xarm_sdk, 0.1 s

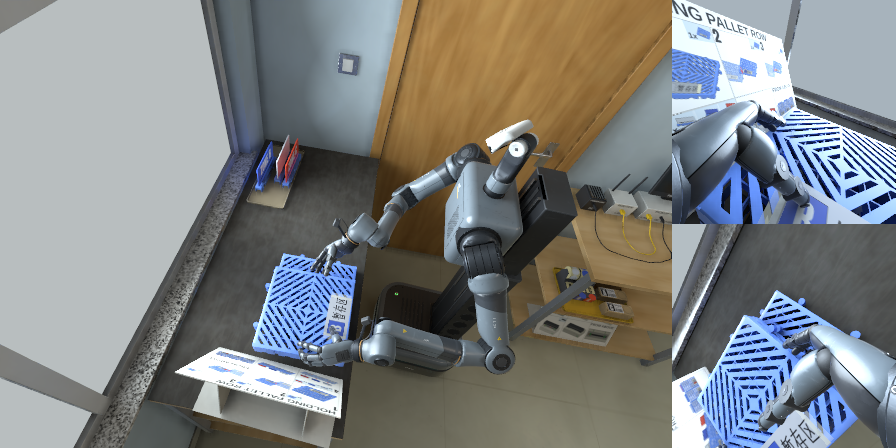R 527 241 935, 27 88 -40, 41 -48 -77, 96, tips 17 -13 122, 29 106 123, 6 108 125, -18 107 121. L 483 464 903, 62 -47 -63, -66 -74 -11, 96, tips 17 13 122, 29 -102 125, 6 -107 125, -18 -108 121. Base. Camera 430 844 1996, 7 -61 -79, -97 -22 8
right.set_servo_cartesian([526.9, 241.5, 935.3, -117.2, -29.4, -2.8])
right.set_gripper_position(850)
right.move_thumb(16.8, -12.8, 121.9)
right.move_index(29.1, 106.0, 123.5)
right.move_middle(5.6, 108.3, 124.8)
right.move_ring(-18.0, 107.4, 121.1)
left.set_servo_cartesian([483.1, 464.0, 902.5, -170.1, -50.3, -49.6])
left.set_gripper_position(850)
left.move_thumb(16.8, 13.2, 121.8)
left.move_index(28.6, -101.9, 124.8)
left.move_middle(5.6, -106.9, 124.8)
left.move_ring(-18.1, -108.3, 120.7)
base.move(0.0, 0.0, 0.0)

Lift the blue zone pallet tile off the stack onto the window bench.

right.set_servo_cartesian([526.9, 248.4, 936.2, -117.0, -29.4, -2.7])
right.move_thumb(16.8, -12.7, 121.9)
right.move_index(29.3, 105.9, 123.7)
right.move_middle(5.6, 106.7, 125.3)
right.move_ring(-17.9, 106.8, 121.3)
left.set_servo_cartesian([483.1, 457.4, 902.3, -170.2, -50.4, -49.6])
left.move_index(29.3, -105.3, 123.8)
left.move_middle(5.6, -106.4, 124.8)
left.move_ring(-17.5, -106.0, 121.4)
